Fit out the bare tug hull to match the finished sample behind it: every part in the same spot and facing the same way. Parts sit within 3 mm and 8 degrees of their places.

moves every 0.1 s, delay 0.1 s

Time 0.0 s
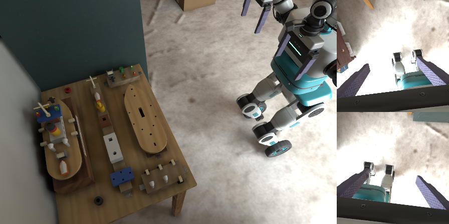C557 R601681489500600500472500596128e617639557 L623678415499600499472500596128e681633372

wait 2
R499499501
R498498504500502501500
R497498507500503502500
R497497509500503502500e508497507
R496495511500504502500e510496508
R495494513500506503500e511496509
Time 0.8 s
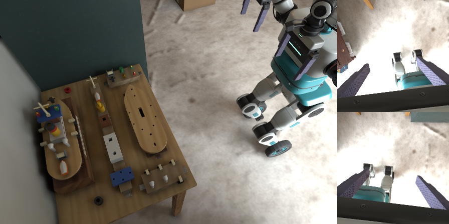C557 R599680491498600500475500597128e619639559 L623678415499600499472500596128e681633372

R494493516500507503500e512497511
R494492519499507503500e514497513
R494492521499508504500e516498515
R494492524499509504500e518498516
R494491526499510504500e520499517
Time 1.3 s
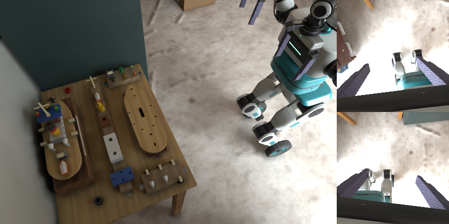C557 R596676501492600499488500599128e626637566 L623678415499600499472500596128e681633372

R495490528498511504500e521501518
R496490530497511504500e522503520
R497491532496511504500e523505521
R498493533496511504500e523507522
R499494534496512503500e523509522
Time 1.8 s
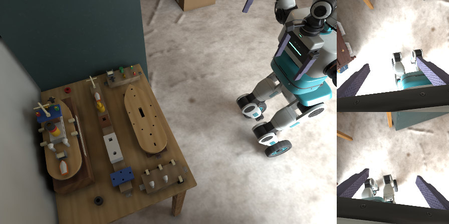C557 R594671516484599496508505600128e638639577 L623678415499600500472500596128e681633372

R501495535495512503500e524511522
R502497535493511502500e524515523
R503500534493510502500e522518522
R504503533492510501500e520520521
R504505530492510501500e518523521
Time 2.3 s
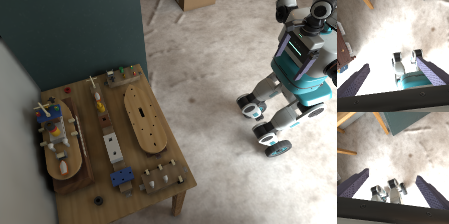C557 R594669533479597489527517595128e650646590 L623678415499600500472500596128e681633372

R504507528491508500500e516525519
R504510525490507499500e513527518
R504513521490505499500e510529517
R503515516491504499500e506530515
R502516512491503498500e502531513
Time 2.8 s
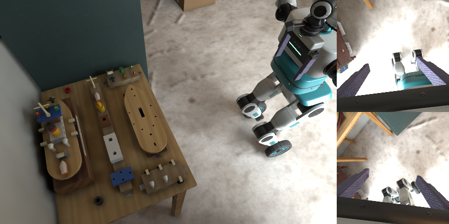C557 R596674550475593473541535584128e658661601 L623678415499600500472500596128e681633372

R500516507490501498500e499530511
R499517502491499498500e496530509
R498517498492498498500e491528506
R498515493493496498500e487526504
R497514488494495498500e483523502
